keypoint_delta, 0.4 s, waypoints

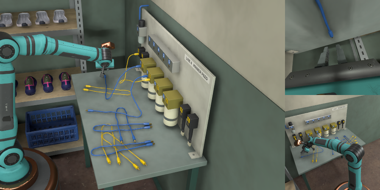R -218 916 1754, -8 72 69, -99 1 -13, 22. Camera 983, 1 53 85, 100 -2 0

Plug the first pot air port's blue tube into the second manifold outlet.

R500550503495498505495497503
